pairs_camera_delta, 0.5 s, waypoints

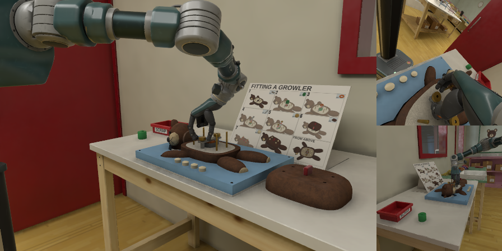R 48 38 992, 2 98 18, -90 -6 43, 34, tips 15 23 124, 23 72 126, 7 71 126, -10 41 62, -22 39 56. Base. Camera 308, -2 -98 -20

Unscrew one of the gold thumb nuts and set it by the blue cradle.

position x=-2 y=+0 z=+0 rotation rx=+1.3 ry=+51.5 rz=+9.9 grip=+1 index index_x=+0 index_y=+0 index_z=+0 middle middle_x=+0 middle_y=+0 middle_z=+0 ring ring_x=+0 ring_y=+0 ring_z=+3 little little_x=+1 little_y=+0 little_z=+3 | base forward=+0 left=+0 turn_left=+0.0
